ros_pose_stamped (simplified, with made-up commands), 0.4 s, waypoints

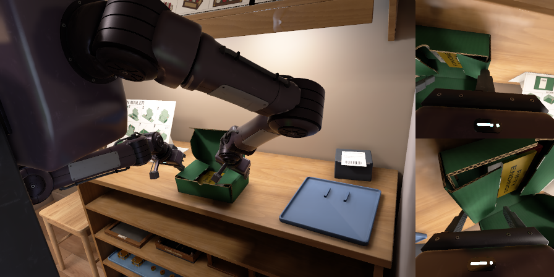R 584 -100 878, 63 30 -71, -1 92 38, 85. L 525 93 889, 66 1 -75, -3 100 0, 0. Base. Camera -259 -533 1368, 79 50 -35, 49 -86 -12
right_pose: {position: {x: 0.5842, y: -0.1004, z: 0.8783}, orientation: {x: 0.059, y: 0.923, z: 0.185, w: 0.332}}
right_gripper: {position: 0.0847}
left_pose: {position: {x: 0.5250, y: 0.0934, z: 0.8895}, orientation: {x: -0.013, y: 0.936, z: 0.003, w: 0.351}}
left_gripper: {position: 0.0000}
base: {forward: 0.0000, left: 0.0000, turn_left: 0.000}

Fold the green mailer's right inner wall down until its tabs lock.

right_pose: {position: {x: 0.5894, y: -0.1044, z: 0.8880}, orientation: {x: 0.078, y: 0.909, z: 0.246, w: 0.327}}
right_gripper: {position: 0.0844}
left_pose: {position: {x: 0.5235, y: 0.0941, z: 0.8812}, orientation: {x: -0.012, y: 0.939, z: 0.004, w: 0.343}}
base: {forward: 0.0001, left: -0.0001, turn_left: 0.000}
